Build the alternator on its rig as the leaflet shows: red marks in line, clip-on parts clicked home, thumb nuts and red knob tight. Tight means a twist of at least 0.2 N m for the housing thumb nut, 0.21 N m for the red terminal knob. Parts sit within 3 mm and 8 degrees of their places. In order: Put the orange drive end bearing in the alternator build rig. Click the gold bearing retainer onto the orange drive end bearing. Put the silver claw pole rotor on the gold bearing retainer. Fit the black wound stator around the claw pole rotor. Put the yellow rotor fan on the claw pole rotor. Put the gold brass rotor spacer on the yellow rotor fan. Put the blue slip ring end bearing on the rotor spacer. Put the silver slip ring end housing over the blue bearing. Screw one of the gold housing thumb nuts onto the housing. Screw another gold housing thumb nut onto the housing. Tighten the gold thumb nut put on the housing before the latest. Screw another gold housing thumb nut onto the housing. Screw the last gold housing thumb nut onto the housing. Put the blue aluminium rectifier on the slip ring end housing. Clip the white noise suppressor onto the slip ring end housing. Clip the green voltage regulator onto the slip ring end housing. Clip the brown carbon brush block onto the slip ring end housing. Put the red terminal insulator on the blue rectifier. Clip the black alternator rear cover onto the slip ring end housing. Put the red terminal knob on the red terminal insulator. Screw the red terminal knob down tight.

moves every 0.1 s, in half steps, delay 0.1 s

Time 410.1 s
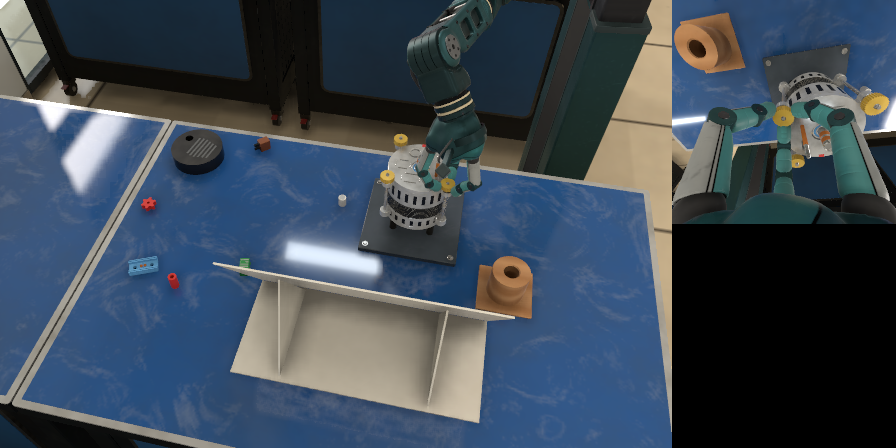C552 R547705431500600501446500584021t500480651i516509651m484509651e568647502

R500500500499616502500i491495496
R501500498499606502500t500504498i493496497m506497497
R501498498499566502500t500501499i498499499m502499499
R501498498499518502500t500499500i501500500m499500500
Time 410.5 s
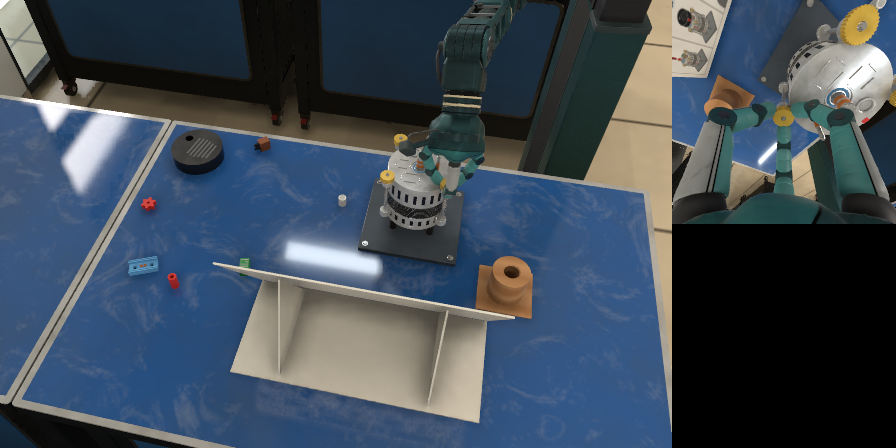C552 R547705431500600500520500598021t500480651i516509651m484509651e577654508

R500500500500458500500
R500500500501412498500
R500500500500390500500
R498500499500386500500t500499501m499500501
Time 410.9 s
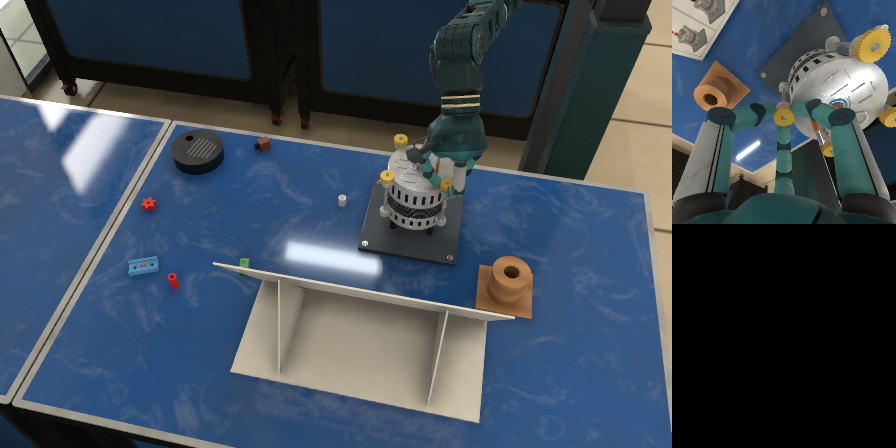C552 R547705431500600501483499599024t500479651i518510652m483510651e575653508

R498500499501386498500t500502500i495497498m503498499
R500500500499392497500t500505498i491495496m508496497
R502498501499432497500t500507497i490494495m510494495
R502498501499482497500i492495496m508495496
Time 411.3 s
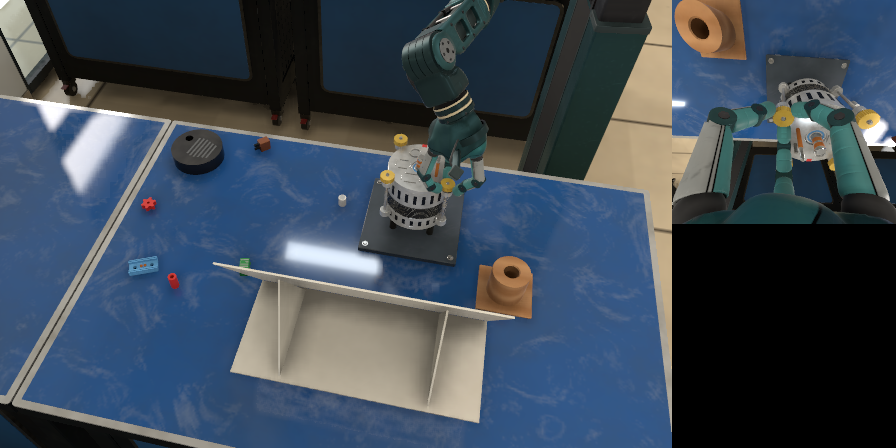C552 R547705431500600500419500558021t500480651i516509651m484509651e567644499

R500498500500542500500t500504498i493496497m506496497
R500498500500590500500t500502499i495497498m505497498
R502498501500610500500
R502500501500614500500t500504498i494497497
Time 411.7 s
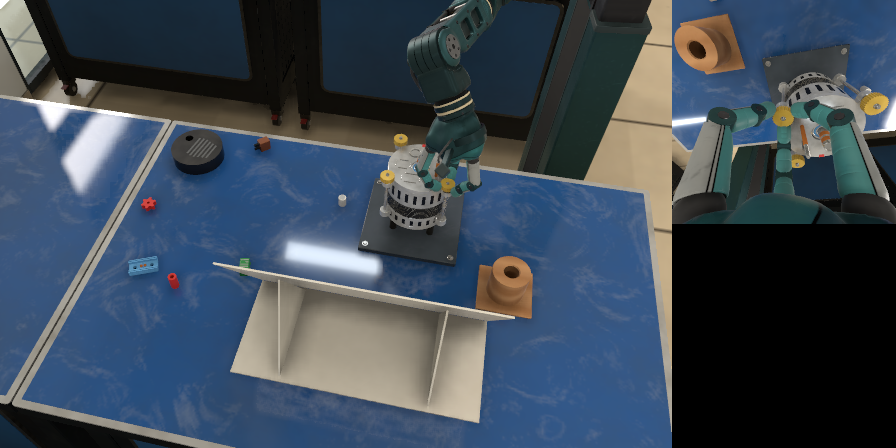C552 R547705431500600500447500584022t500480651i516509651m484509651e568647502

R503500499500614500500t500505498i493496496m507496496
R501500498499608502500t500506498i492495496m508495496
R501498498499568502500
R501498498499526502500t500505498
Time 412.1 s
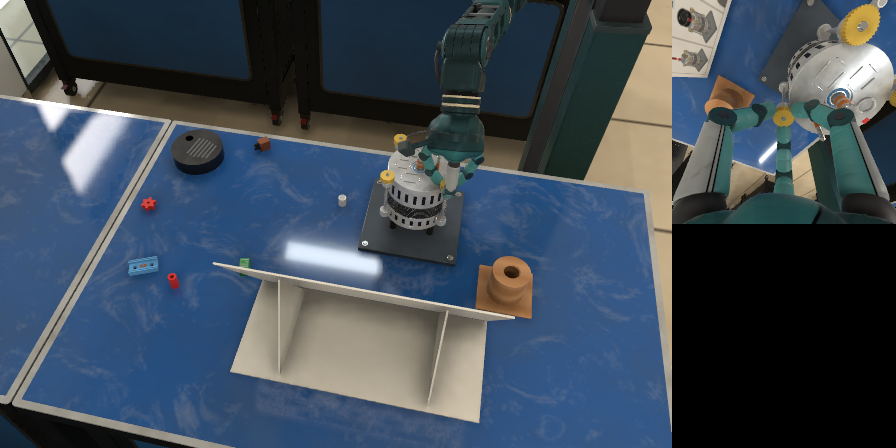C552 R547705431501600500521500598021t500481651i516509651m484509651e576654508

hold
hold
Rt500503498i493496497m506497497
R500498500502492501500t500501499i498499499m502499499
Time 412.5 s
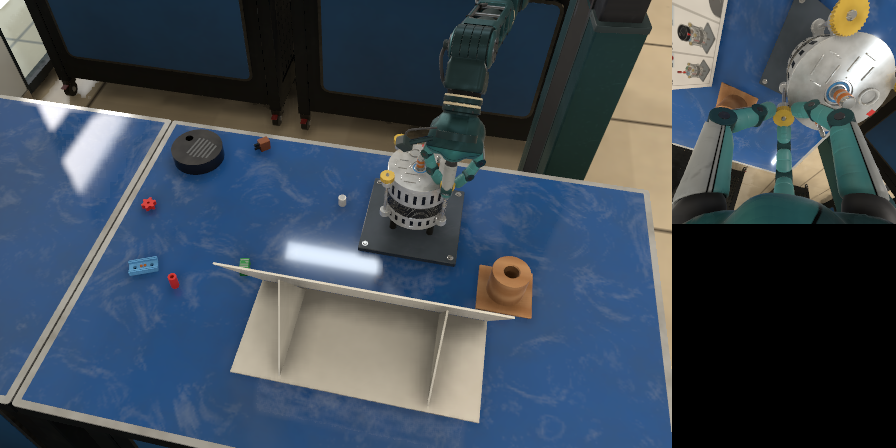C552 R547705431501600500525500597021t500481651i516509651m484509651e578655509

R500500500502452501500t500499500i501500500m499500500
R500500500500410500500
R500500500500390500500
R498500499500386500500t500498501
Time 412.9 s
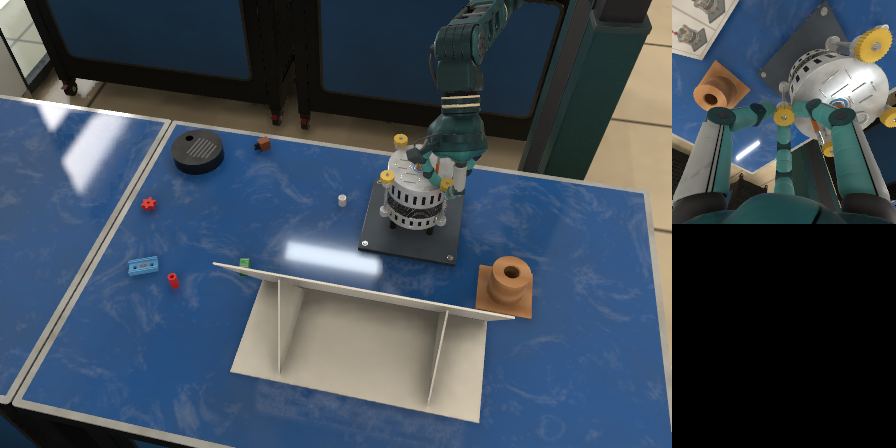C552 R547705431500600501493499600024t500479651i518510652m483510651e575653508

R498500499498386499500t500502500i495497498m504498499
R498498499499394497500t500505498i491495496m508495497
R500498500499432497500t500507498i490494496m509495496
R501498498500482500500t500505498
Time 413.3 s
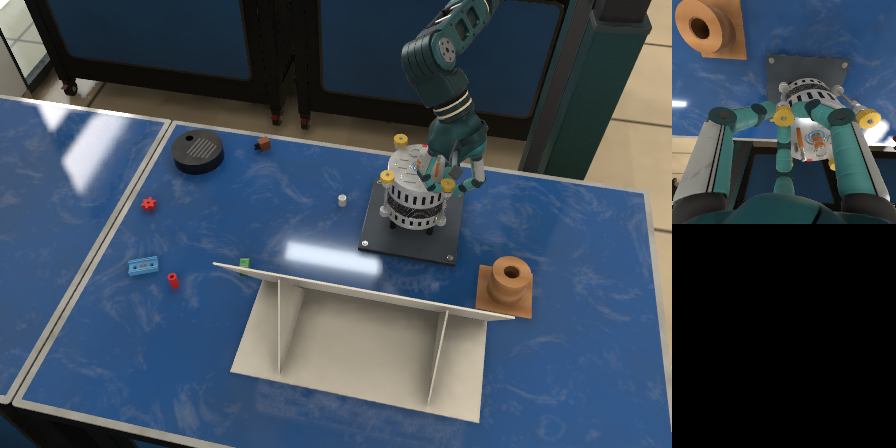C552 R547705431500600500423500564022t500480651i517510651m484509651e567644500

R500498500500542500500
R500500500500588500500m509495496
R502500501500612500500t500503499i494496497m507496497
R502500501499616502500t500505498i493496496m508495496
